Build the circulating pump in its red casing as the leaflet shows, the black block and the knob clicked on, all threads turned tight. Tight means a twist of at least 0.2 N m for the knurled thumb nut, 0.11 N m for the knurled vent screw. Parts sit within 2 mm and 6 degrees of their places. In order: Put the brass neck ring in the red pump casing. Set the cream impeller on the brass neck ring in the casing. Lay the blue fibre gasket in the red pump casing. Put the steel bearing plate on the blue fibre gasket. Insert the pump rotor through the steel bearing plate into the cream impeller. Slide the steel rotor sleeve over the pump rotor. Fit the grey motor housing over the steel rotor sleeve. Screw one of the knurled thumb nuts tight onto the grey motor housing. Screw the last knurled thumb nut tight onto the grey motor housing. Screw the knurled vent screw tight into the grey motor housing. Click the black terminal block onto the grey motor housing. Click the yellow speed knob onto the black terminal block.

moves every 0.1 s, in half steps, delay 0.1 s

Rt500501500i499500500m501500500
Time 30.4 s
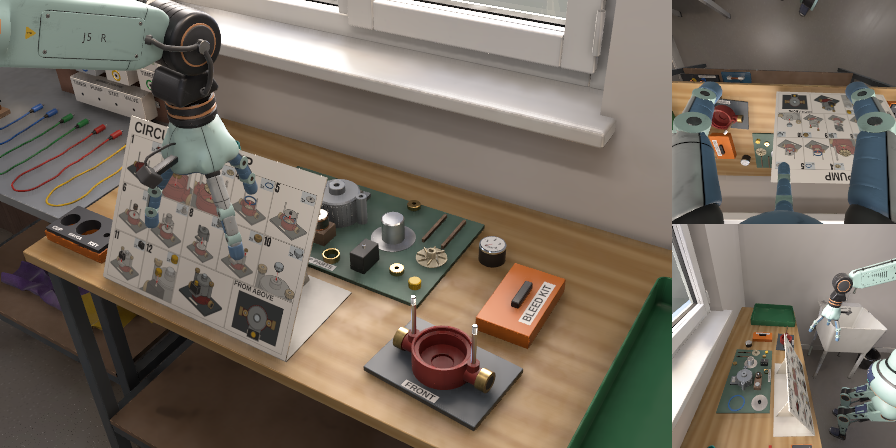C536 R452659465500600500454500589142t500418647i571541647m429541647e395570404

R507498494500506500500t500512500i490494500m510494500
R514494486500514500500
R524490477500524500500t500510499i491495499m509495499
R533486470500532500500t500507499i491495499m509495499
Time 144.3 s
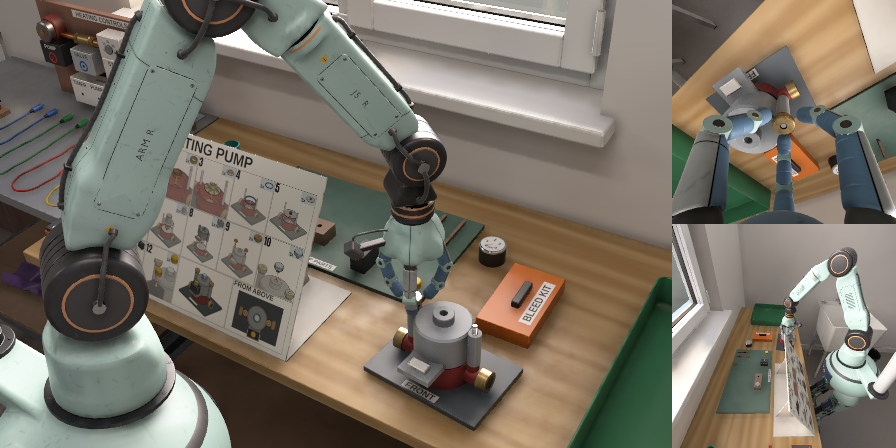C536 R518706475499600500507500600034t500475646i522513647m479512647e463577459

R500500500498394499500
R500500500498394499500
R500500500500392500500
R500500500500392500500
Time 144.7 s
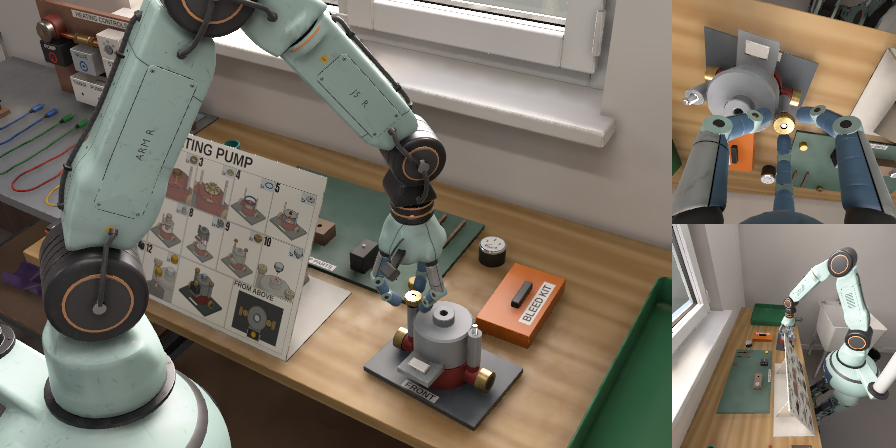C536 R518706475500600500433500574034t500475646i522513647m479512647e463577459

R500500500500392500500
R500500500500400500500
R500500500500438500500
R500500500500478500500
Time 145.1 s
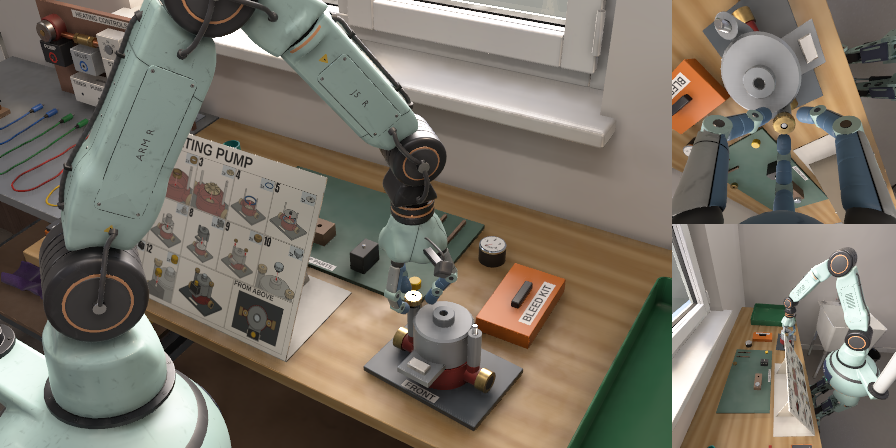C536 R518706475500600500400500504034t500475646i522513647m479512647e463577459

hold
hold
R500500500500502500500t500504500i495497500m505497500
R500500500500504500500
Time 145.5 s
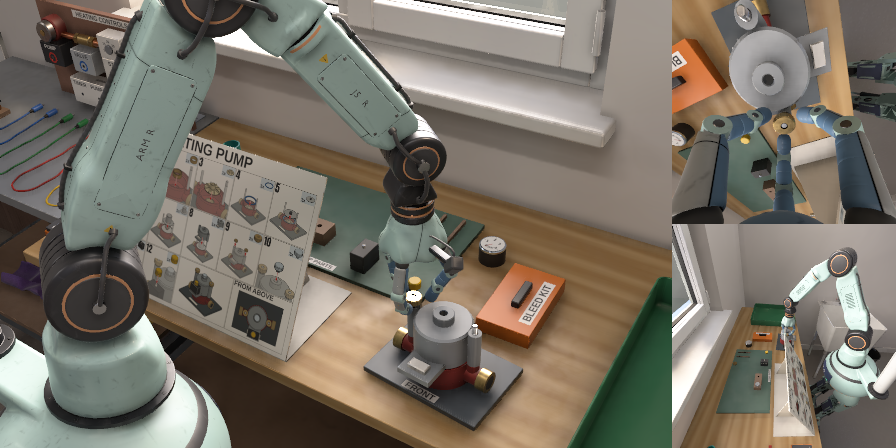C536 R518706475500600500400500495034t500475646i522513647m479512647e463577459

R500500500500506500500t500504501i495497500m505497500
R500500500500508500500t500504501i495497500m505497500
R500500500500512500500t500505500i495497500m505497500
R500500500500520500500t500506499i499500499m501500499
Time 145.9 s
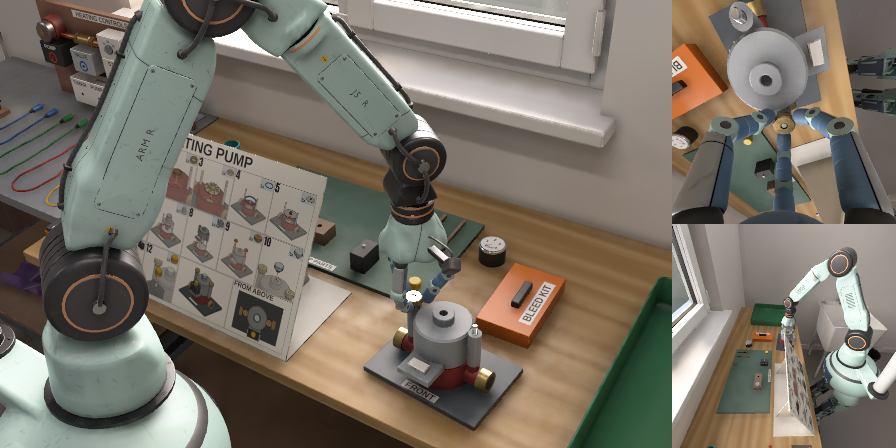C536 R518706475500600500400500500023t500480647i517510647m484509648e463577459

R500500500500554500500t500506497i492496496m508495496
R500502500500590500500t500511495i485492492m514491492
R500500500500604500500t500514492i479489488m519487488
R500500500500610500500t500514493i480490489
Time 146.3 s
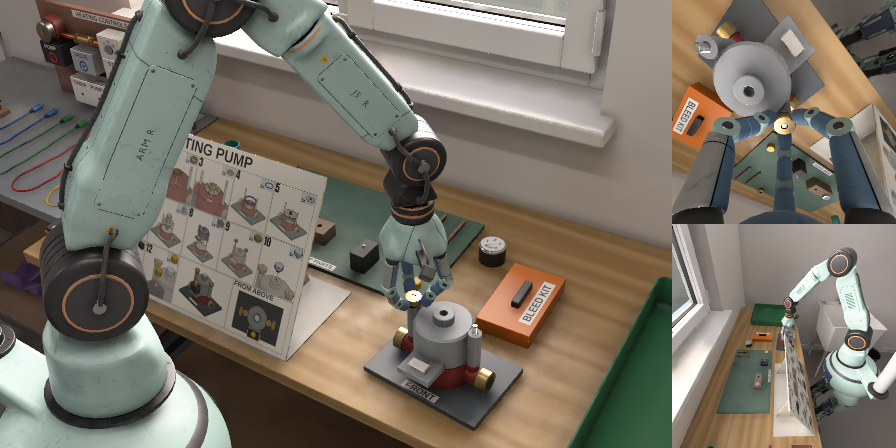C536 R518707475500600500412500547020t500482647i516509647m485509647e463577459

R500500500500608500500m518488489
R500498500500606500500
R500500500500608500500
R500500500500608500500
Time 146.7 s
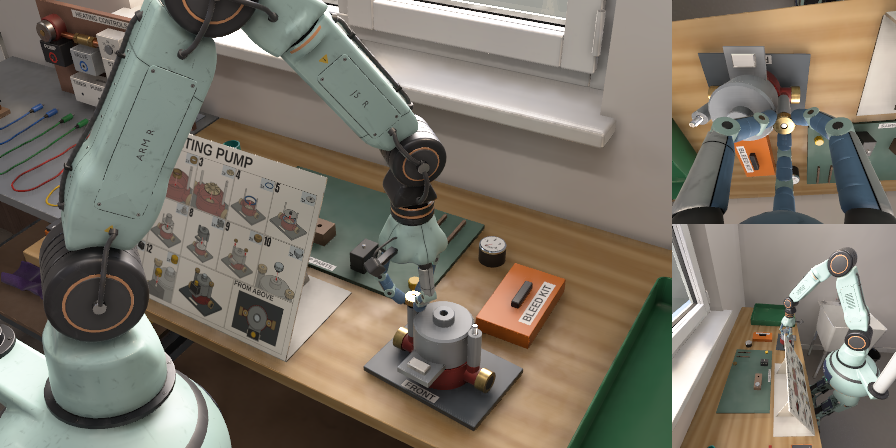C536 R519707475500600500475500597019t500482646i516508647m485509647e463577459

R500498500500608500500
R500498500500610500500
R499500502500608500500
R499500502500606500500
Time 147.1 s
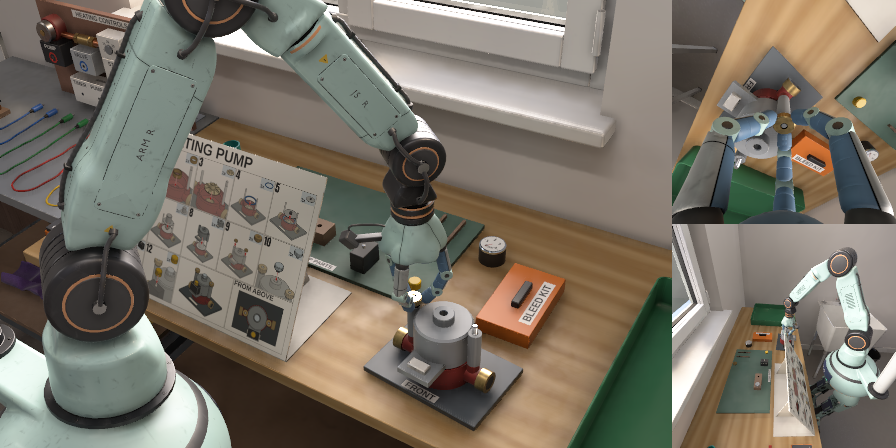C536 R518707475500600500554500584019t500482646i516508647m485509647e463577459

R500498500502608501500
R500500500502608501500
R499500502500610500500
R499498502500610500500i481492489
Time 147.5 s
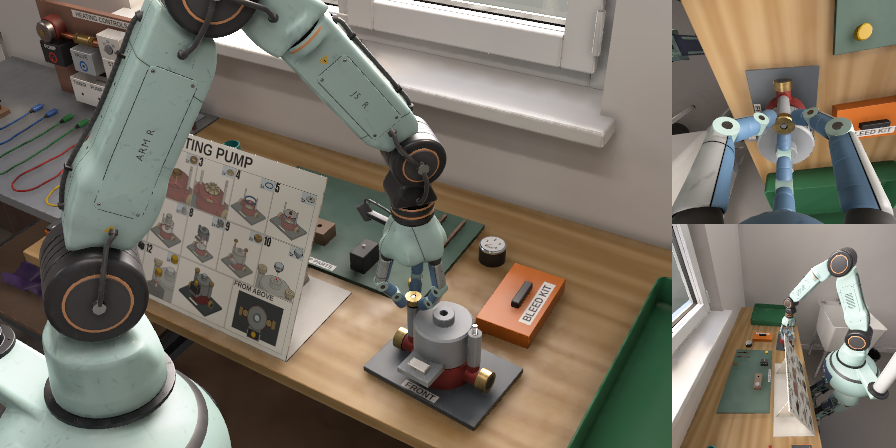C536 R518707475500600500596500528019t500482646i516508647m485509647e463578459

R500500500500610500500
R500500500500606500500
R499498502500608500500
R499498502500608500500
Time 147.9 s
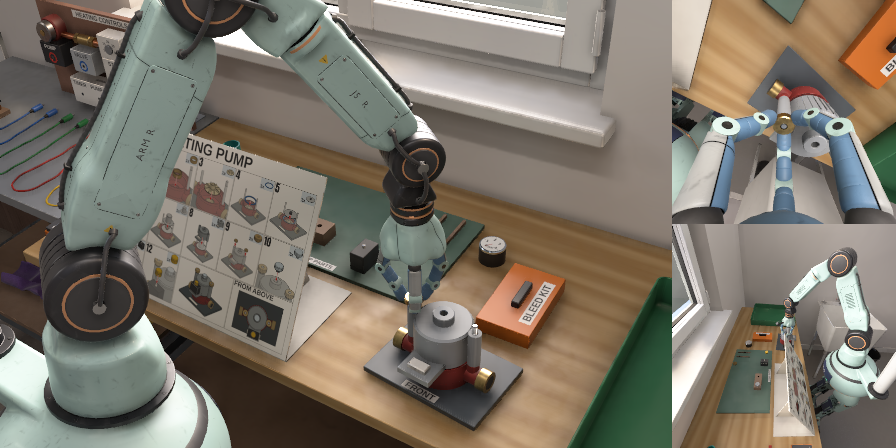C536 R518707475500600500580500440019t500482646i515509646m485509647e463577459

R500500500500608500500
R500500500500610500500
R500498500500608500500
R500498500500610500500
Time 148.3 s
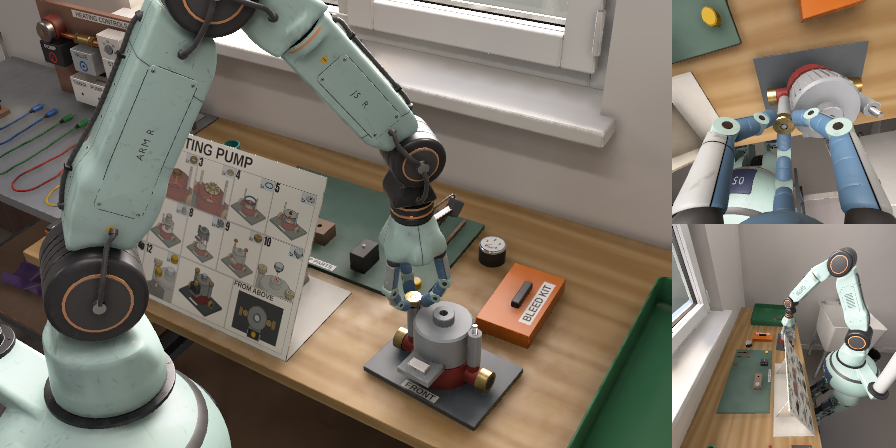C536 R518707475500600500511500401019t500482646i515509646m485509647e463578459

R500500500500608500500
R500500500500610500500
R500498500500608500500
R500498500500602500500
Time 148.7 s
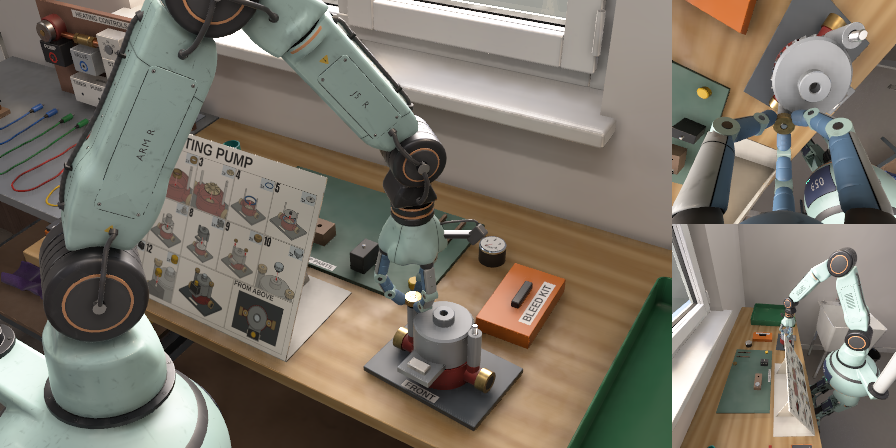C536 R518707475500600500434500425019t500482646i515509646m485509647e463578459

R500500500500562500500
hold
hold
hold
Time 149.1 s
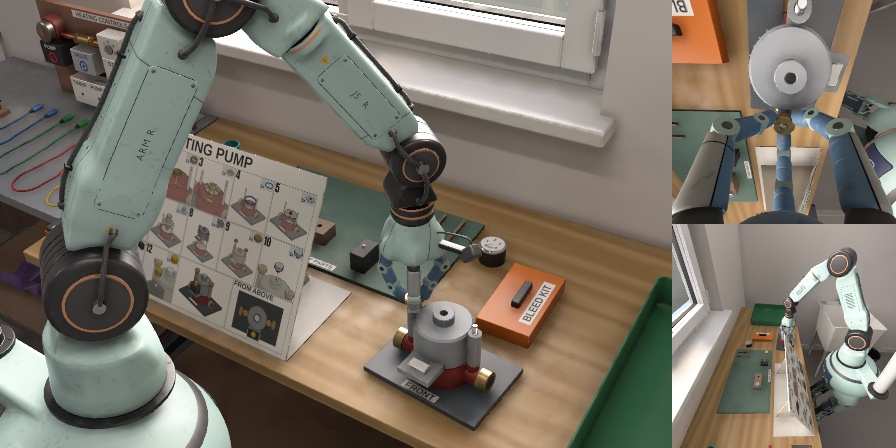C536 R518707475500600500411500455019t500482646i515509646m485509647e463578459

R500498500500496500500t500507497i490495495m510494495
R500498500500490500500t500499500i499500500m501500500
R500500500500480500500t500498500i502501500m498501500
R500500500500464500500t500496500i503502500m497502500
